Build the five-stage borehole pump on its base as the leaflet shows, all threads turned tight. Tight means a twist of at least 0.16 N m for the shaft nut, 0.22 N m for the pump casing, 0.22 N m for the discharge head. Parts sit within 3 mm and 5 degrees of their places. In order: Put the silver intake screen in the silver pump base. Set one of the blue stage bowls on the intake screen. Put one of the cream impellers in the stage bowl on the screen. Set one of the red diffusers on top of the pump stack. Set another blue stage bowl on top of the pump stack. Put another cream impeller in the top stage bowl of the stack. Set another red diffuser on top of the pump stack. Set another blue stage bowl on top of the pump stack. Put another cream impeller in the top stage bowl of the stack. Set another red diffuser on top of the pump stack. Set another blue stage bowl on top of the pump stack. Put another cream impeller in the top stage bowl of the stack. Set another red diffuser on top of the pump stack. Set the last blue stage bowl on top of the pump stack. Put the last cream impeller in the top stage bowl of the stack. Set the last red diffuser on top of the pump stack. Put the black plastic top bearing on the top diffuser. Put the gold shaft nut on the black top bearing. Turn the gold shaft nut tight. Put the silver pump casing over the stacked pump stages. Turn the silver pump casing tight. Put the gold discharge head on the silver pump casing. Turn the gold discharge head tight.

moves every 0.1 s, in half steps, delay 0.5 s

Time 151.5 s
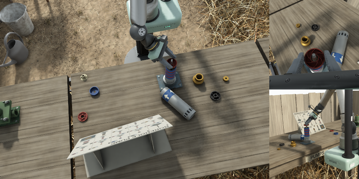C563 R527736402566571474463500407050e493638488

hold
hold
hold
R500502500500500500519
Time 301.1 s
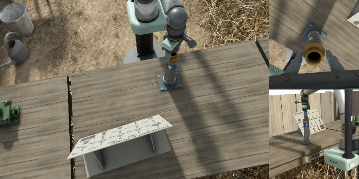C563 R525718403500600500434500425060e500638487

R494442526500478500500
R491452534500470500500
R491462541500468500500
R491472541500468500500
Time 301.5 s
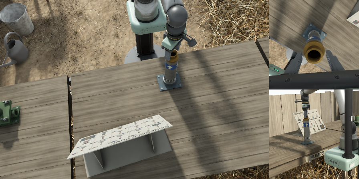C563 R525715403500600500435500424060e500637489

R492478538500470500500
R492480538502474499500
R493484531503482501500
R495490519501490502500
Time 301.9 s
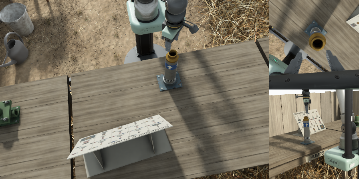C563 R523703410500600500450500413060e500635498

R498496510
R499498503500498500500
hold
hold
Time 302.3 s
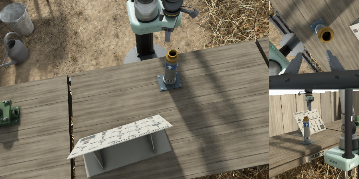C563 R521698418500600500469500405060e500633506

hold
hold
hold
hold
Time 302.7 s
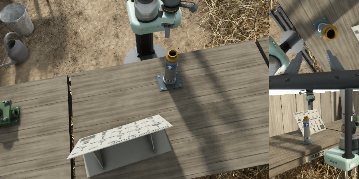C563 R521697420500600500473500404060e500633508

hold
hold
hold
hold
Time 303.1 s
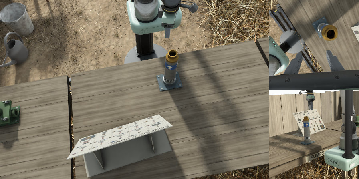C563 R521697420500600500473500404060e500633508

hold
hold
hold
hold
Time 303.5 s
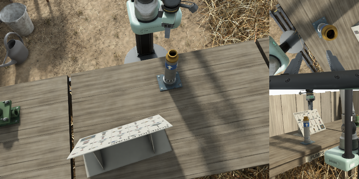C563 R521697420500600500473500404060e500633508

done
